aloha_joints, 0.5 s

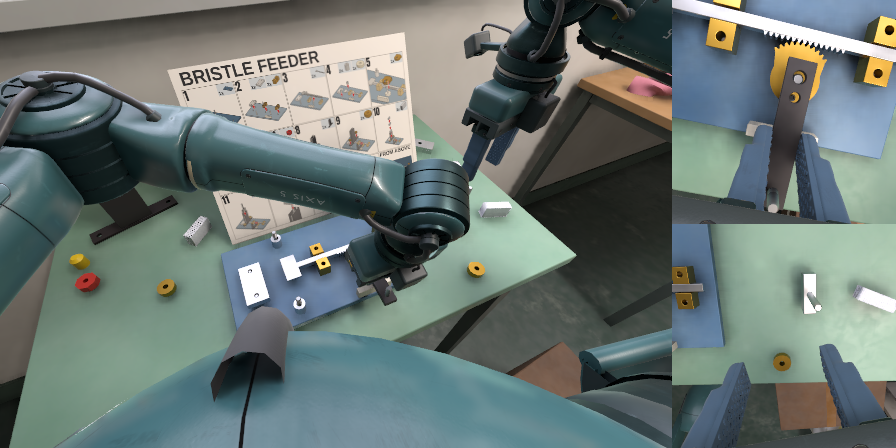R joints 94 66 -79 114 -82 103 26, 398 -299 982, 0 -1 -100, 39 -92 0, 52. L joints 93 -11 -98 100 -101 89 123, 314 -125 867, 24 5 -97, 19 -98 0, 19. Torso joints 330. Base. Head -12 50. Camera 105 -16 1254, 63 -13 -77, -21 -98 0
[1.614, -0.198, -1.715, 1.742, -1.766, 1.552, 2.144, 0.18, 1.647, 1.157, -1.378, 1.992, -1.435, 1.803, 0.449, 0.48, 0.330, 0.000, 0.000, 0.000, -0.210, 0.871]

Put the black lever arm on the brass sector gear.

[1.581, -0.203, -1.753, 1.726, -1.794, 1.524, 2.144, 0.00, 1.647, 1.157, -1.378, 1.992, -1.435, 1.803, 0.448, 0.48, 0.330, 0.000, 0.000, 0.000, -0.210, 0.871]
